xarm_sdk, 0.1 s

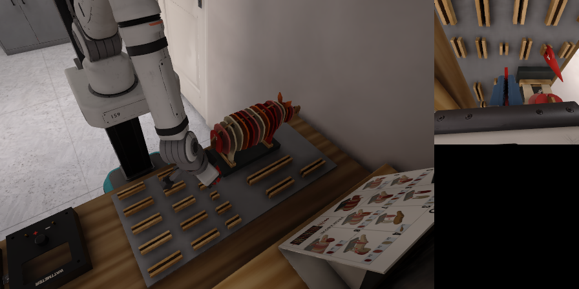R 511 117 893, -5 42 -91, -99 -12 0, 5. Base. Camera 853 -107 1495, -55 38 -74, 55 84 3
arm.set_servo_cartesian([510.7, 117.2, 892.6, 179.9, 24.7, -83.1])
arm.set_gripper_position(37)
base.move(0.0, 0.0, 0.0)

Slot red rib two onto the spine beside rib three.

arm.set_servo_cartesian([506.0, 139.3, 939.2, 179.6, 25.2, -75.5])
arm.set_gripper_position(0)
base.move(-0.1, 0.0, 0.0)
